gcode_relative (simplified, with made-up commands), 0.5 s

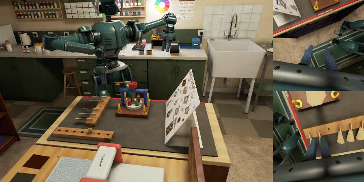R 381 -226 200, 0 0 -100, 76 -65 0, 13. L 400 272 330, 8 -31 -95, -97 -26 0, 32. Base. Camera 1513 -604 734, -77 43 -47, 50 86 -5

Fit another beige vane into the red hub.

T1 G91 G1 X-21.7 Y-20.7 Z-95.4 A0.1 B-0.3 C0.0 S12.8
